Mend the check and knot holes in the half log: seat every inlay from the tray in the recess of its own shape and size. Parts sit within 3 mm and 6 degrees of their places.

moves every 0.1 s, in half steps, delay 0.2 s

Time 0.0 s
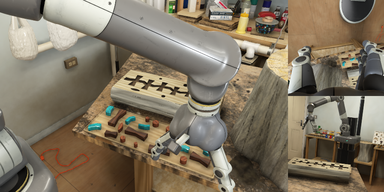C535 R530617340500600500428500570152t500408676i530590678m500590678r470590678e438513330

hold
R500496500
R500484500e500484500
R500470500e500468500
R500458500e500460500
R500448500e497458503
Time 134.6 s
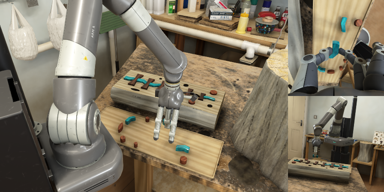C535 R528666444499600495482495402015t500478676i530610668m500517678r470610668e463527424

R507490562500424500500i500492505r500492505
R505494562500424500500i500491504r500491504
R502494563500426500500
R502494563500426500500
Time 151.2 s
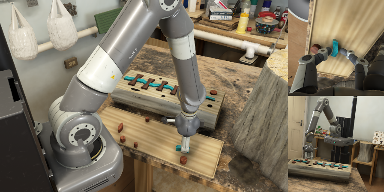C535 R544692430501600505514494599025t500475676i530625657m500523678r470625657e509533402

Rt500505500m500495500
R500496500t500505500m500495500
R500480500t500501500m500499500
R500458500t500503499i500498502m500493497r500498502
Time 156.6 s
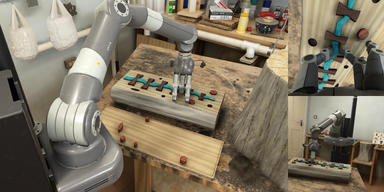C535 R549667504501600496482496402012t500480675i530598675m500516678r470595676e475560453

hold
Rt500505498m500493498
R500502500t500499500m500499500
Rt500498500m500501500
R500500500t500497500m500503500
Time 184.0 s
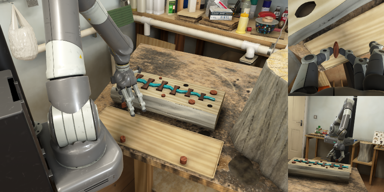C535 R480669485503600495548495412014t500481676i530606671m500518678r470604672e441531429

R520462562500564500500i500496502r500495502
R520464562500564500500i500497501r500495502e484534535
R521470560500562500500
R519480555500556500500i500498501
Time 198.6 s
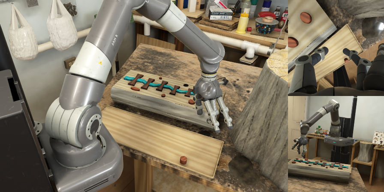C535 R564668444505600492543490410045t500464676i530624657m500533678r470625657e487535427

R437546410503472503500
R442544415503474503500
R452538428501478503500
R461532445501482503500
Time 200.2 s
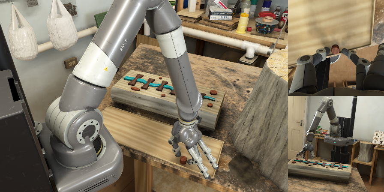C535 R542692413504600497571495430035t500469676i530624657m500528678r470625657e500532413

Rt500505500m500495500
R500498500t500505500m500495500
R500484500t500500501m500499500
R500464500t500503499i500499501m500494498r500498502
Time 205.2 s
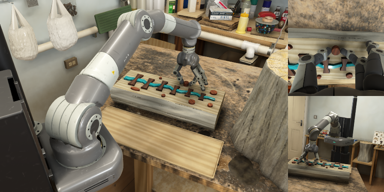C535 R558667522504600499590496457028t500473676i530598675m500524678r470598675e494569451

R515466491497500492500i500515491r500515491
R528472486492500488500i500520487m500502500r500520487
R527490488492500490500i500515490
R517506492496500494500t500499500i500511491r500511492
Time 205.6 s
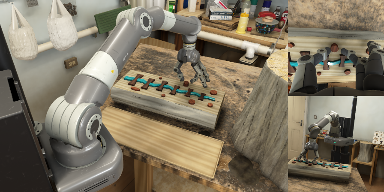C535 R560662521507600498590493457032t500471676i530605671m500526678r470606671e493567450

R509514495i500506494r500507494
R503516497499500497500
R501520498i500503497
R500522500i500506495r500502498
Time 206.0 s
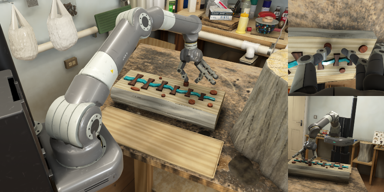C535 R564662519512599495589487457033t500471675i530619662m500527678r470622660e492568451

R503526497t500499501
R508530497
R511532496r500502498
R511534494t500499502r500503497
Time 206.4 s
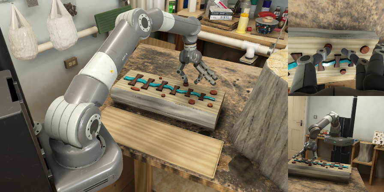C535 R563664519512599495590487458033t500471675i530622659m500527678r470623659e493569451

Rt500498502
R509532495
Rt500497503
hold
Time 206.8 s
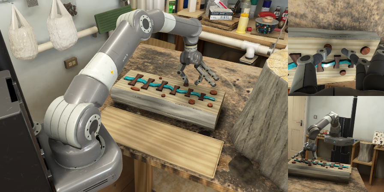C535 R564664519511599496590488458032t500472675i530624657m500527678r470622659e494570451

R508530497t500491503m500505500
R508518497t500481502m500513500
R507502494t500478502m500513500
R500492491t500478501r500504496
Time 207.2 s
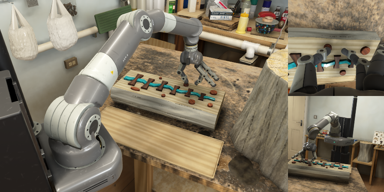C535 R564664519511599496590488458033t500471675i530624657m500528678r470622659e494570451

R486482483499500497500t500481501
R471476456500500500500t500490500
R460476429501500503500t500503499
R452476408502500505500t500509499
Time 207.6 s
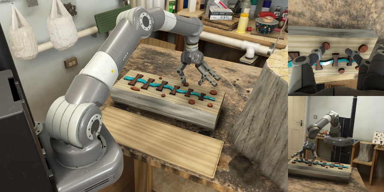C535 R563662515512599495590487457069t500449677i530624657m500540678r470622659e490561448

R447476399502500505500
R444476396502500505500t500506500e457412439
R443476397501500507500
R443474397501500507500t500502500
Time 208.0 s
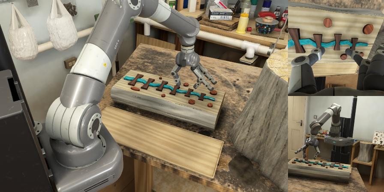C535 R554657498509600497590490457064t500454676i530624657m500541678r470622659e483545439

R444476396501500507500
R447476399500500509500
R452478408
R459484425499500506500
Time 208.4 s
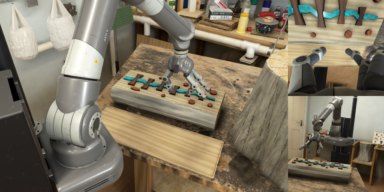C535 R541652475505600500590495457061t500457676i530624657m500541678r470622659e475527423

R467490441
R481500460498502504500
R489510480
R497510492499500502500
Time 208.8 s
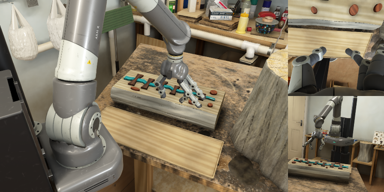C535 R531648458502600501590499457061t500457676i530624657m500541678r470622659e470518408

hold
hold
hold
hold
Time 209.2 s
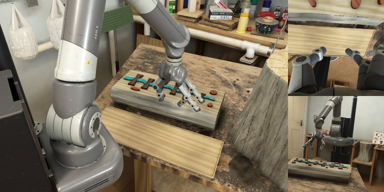C535 R530650455500600501590500457061t500457676i530624657m500541678r470622659e470518407

hold
hold
hold
hold
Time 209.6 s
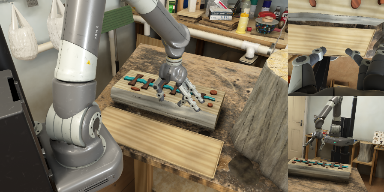C535 R530650455500600500590500457061t500457676i530624657m500541678r470622659e470518407

hold
hold
hold
hold
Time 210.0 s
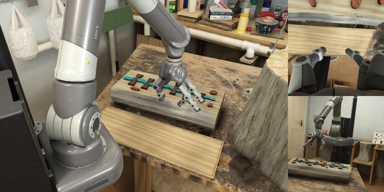C535 R530650455500600500590500457061t500457676i530624657m500541678r470622659e470518407

hold
hold
hold
hold
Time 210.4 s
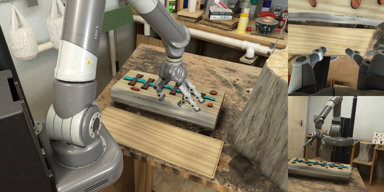C535 R530650455500600500590500457061t500457676i530624657m500541678r470622659e470518407

done
